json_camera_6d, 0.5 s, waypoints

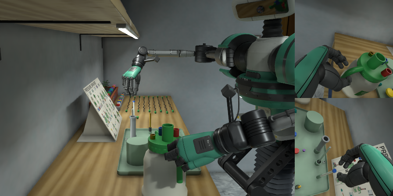R -71 -25 1349, 0 98 20, -54 17 -82, 17, tips 15 31 124, 24 62 125, 6 62 125, -10 40 66, -22 39 59. L 90 144 698, -15 43 89, 97 -11 21, 27, tips 15 -26 124, 24 -68 125, 6 -68 125, -10 -41 66, -21 -39 60. Base. Camera 474, 1 -98 -20
{"right": {"position": [-0.071, -0.025, 1.349], "rotation": [0.842, 0.112, -0.528, -0.540, 0.169, -0.825], "gripper": 0.017, "thumb": [0.015, 0.031, 0.124], "index": [0.024, 0.062, 0.125], "middle": [0.006, 0.062, 0.125], "ring": [-0.010, 0.040, 0.066], "little": [-0.022, 0.039, 0.059]}, "left": {"position": [0.090, 0.144, 0.698], "rotation": [-0.189, -0.897, 0.399, 0.971, -0.109, 0.213], "gripper": 0.027, "thumb": [0.015, -0.026, 0.124], "index": [0.024, -0.068, 0.125], "middle": [0.006, -0.068, 0.125], "ring": [-0.010, -0.041, 0.066], "little": [-0.021, -0.039, 0.060]}, "base": [0.000, 0.000, 0.000]}

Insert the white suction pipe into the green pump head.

{"right": {"position": [-0.069, 0.000, 1.351], "rotation": [0.842, 0.112, -0.528, -0.540, 0.169, -0.825], "gripper": 0.017, "thumb": [0.015, 0.031, 0.124], "index": [0.024, 0.063, 0.126], "middle": [0.006, 0.062, 0.126], "ring": [-0.010, 0.040, 0.066], "little": [-0.021, 0.039, 0.060]}, "left": {"position": [0.088, 0.151, 0.712], "rotation": [-0.191, -0.901, 0.390, 0.969, -0.110, 0.221], "gripper": 0.000, "thumb": [0.019, -0.061, 0.110], "index": [0.021, -0.049, 0.119], "middle": [0.006, -0.051, 0.118], "ring": [-0.010, -0.040, 0.064], "little": [-0.021, -0.040, 0.057]}, "base": [0.000, 0.000, 0.000]}
